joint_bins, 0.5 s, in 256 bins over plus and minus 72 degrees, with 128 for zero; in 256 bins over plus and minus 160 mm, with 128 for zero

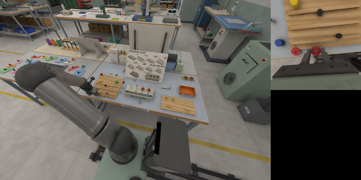R joints 9 46 -34 107 25 24 36, 447 -351 40, 0 -28 -96, -100 0 0, 36. Torso joints 509. Base. Camera -48 76 736, 16 -62 -77, -97 -25 0

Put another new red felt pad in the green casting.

153 112 133 139 125 130 105 67 128 128 128 128
